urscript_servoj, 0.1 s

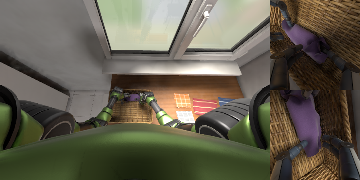R joints -23 -6 69 19 -66 13, 402 -50 47, 53 23 -82, 85 -15 51, 40, tips 0 -29 146, 12 28 147, -12 28 146. L joints -15 -4 69 -9 -72 -51, 397 96 52, 17 -46 -87, -31 81 -49, 65, tips 0 42 146, 12 -40 147, -12 -40 147. Torso joints 842. Base. Head 0 69. Camera 88 0 1071, 36 0 -93, 0 -100 0
servoj([-0.3964, -0.1032, 1.1974, 0.3367, -1.1452, 0.2341]) # right
rq_move(175) # right
set_thumb([0.000, -0.029, 0.146]) # right
set_index([0.012, 0.028, 0.147]) # right
set_middle([-0.012, 0.028, 0.146]) # right
servoj([-0.2597, -0.0641, 1.2109, -0.1537, -1.2595, -0.8939]) # left
rq_move(123) # left
set_thumb([0.000, 0.042, 0.146]) # left
set_index([0.012, -0.040, 0.147]) # left
set_middle([-0.012, -0.040, 0.147]) # left
set_torso([0.842])
set_base([0.000, 0.000, 0.0000])
set_head([-0.0007, 1.1997])

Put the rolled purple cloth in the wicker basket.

set_thumb([0.000, -0.029, 0.145]) # right
set_middle([-0.012, 0.027, 0.146]) # right
servoj([-0.2815, -0.0591, 1.2051, -0.1495, -1.2616, -0.8737]) # left
